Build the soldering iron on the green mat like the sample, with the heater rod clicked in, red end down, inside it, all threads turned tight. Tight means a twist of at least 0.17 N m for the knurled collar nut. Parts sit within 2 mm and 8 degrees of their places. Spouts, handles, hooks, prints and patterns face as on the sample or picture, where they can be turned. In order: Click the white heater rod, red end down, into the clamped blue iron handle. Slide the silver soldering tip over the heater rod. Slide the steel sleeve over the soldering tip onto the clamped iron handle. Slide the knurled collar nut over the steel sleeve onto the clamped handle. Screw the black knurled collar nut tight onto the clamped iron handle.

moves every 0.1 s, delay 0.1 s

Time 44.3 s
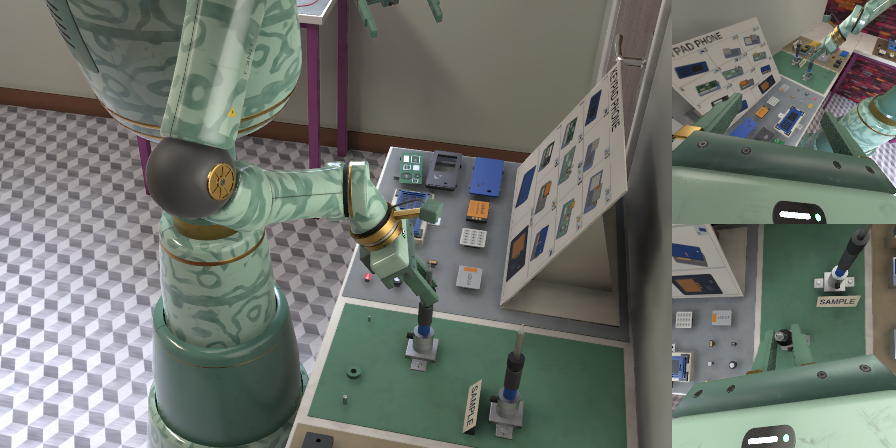C538 R535710482556583500499500400021e464627435 L532663604528541413404513476110e449628631

hold
R500504499
R500503499
R500503500
R499503501
hold
R498503500
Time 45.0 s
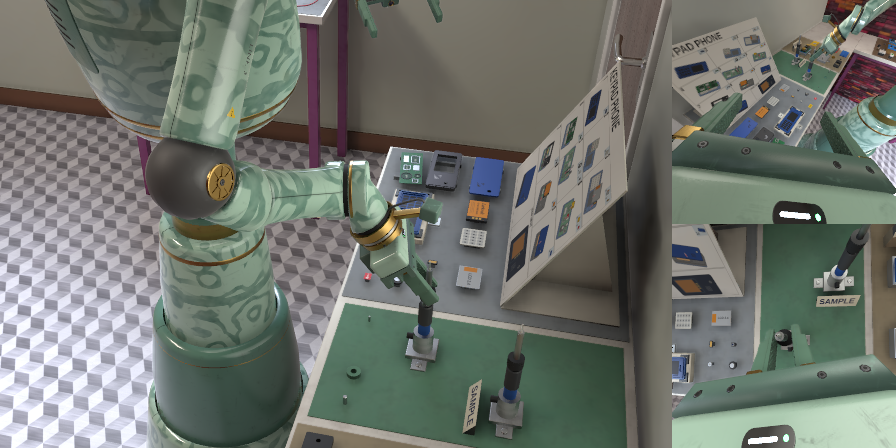C538 R535710482556583499499500400021e464627435 L532663604528541413404513476110e449628631

R498503499
R498503498
hold
R500504498
R501502499
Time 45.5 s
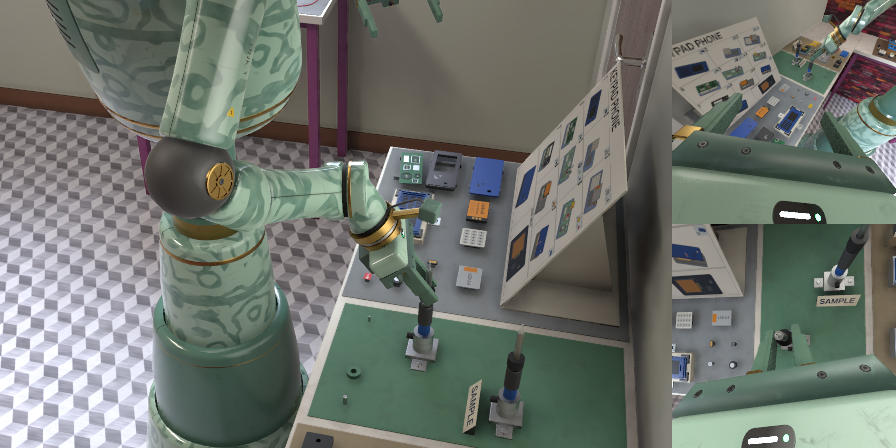C538 R535710481556583499499500400021e464627435 L532664605528541413404513476110e449628631

R501501500
R500502500
hold
hold
R500503500500500500511
hold
